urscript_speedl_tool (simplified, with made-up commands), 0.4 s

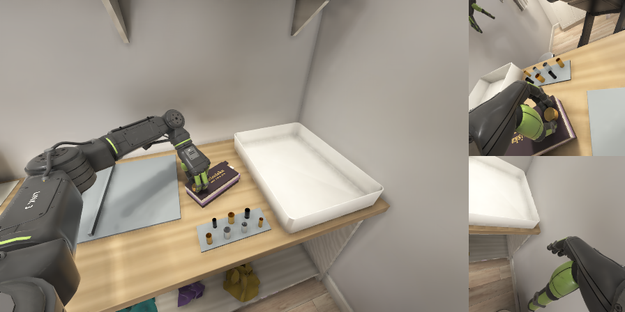R 417 302 125, 0 100 0, 39 0 92, 96, tips 15 -12 123, 21 106 124, 4 106 125, -13 107 122, -28 104 102. L -133 474 454, 0 100 -2, -74 1 68, 24, tips 15 -26 124, 24 -66 125, 6 -65 125, -10 -43 56, -22 -42 51. Base. Camera 544, 0 61 79, 100 0 0

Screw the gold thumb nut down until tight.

right: speedl(in_tool([0.002, -0.001, -0.001, 0.00, 0.00, 0.00]), a=5)
right: rq_move(0)
right: set_thumb([0.000, 0.000, 0.000])
right: set_index([0.000, 0.000, 0.000])
right: set_middle([0.000, 0.000, 0.000])
right: set_ring([0.000, 0.000, 0.000])
right: set_little([0.000, 0.000, 0.000])
left: speedl(in_tool([0.004, 0.001, -0.003, -0.01, -0.02, -1.91]), a=5)
left: rq_move(166)
left: set_thumb([0.000, 0.003, 0.000])
left: set_index([0.000, -0.007, 0.000])
left: set_middle([0.000, -0.009, 0.001])
left: set_ring([0.001, 0.010, 0.016])
left: set_little([0.001, 0.004, 0.008])
set_base([0.000, 0.000, 0.000])
